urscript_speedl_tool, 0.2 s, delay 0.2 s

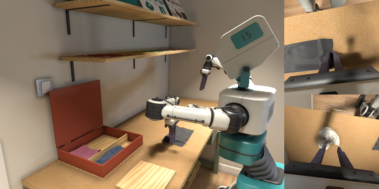R 500 375 1673, -15 98 9, -50 0 -87, 50. L 179 582 1127, 3 100 5, -49 5 -87, 15. Base. Camera 596, 0 25 97, 100 1 0

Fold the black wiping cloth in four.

speedl(in_tool([0.000, 0.000, 0.000, 0.00, 0.00, 0.00]), a=5) # right
rq_move(155) # right
speedl(in_tool([0.001, -0.001, -0.006, 0.04, 0.01, 0.00]), a=5) # left
rq_move(237) # left
set_base([0.000, 0.000, 0.00])
